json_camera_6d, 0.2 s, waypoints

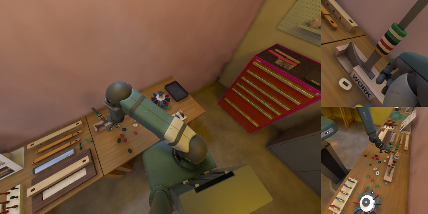R -387 142 924, -9 61 78, -76 -55 34, 25, tips 16 19 106, 16 74 108, 6 43 74. Base. Camera 978, 0 -54 -84
{"arm": {"position": [-0.387, 0.142, 0.924], "rotation": [-0.640, 0.569, -0.516, -0.763, -0.546, 0.345], "gripper": 0.025, "thumb": [0.016, 0.019, 0.106], "index": [0.016, 0.074, 0.108], "middle": [0.006, 0.043, 0.074]}, "base": [0.000, 0.000, 0.000]}

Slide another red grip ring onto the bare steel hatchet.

{"arm": {"position": [-0.355, 0.192, 0.933], "rotation": [-0.473, 0.741, -0.477, -0.881, -0.401, 0.251], "gripper": 0.025, "thumb": [0.016, 0.019, 0.106], "index": [0.016, 0.075, 0.108], "middle": [0.006, 0.043, 0.074]}, "base": [0.000, 0.000, -0.001]}
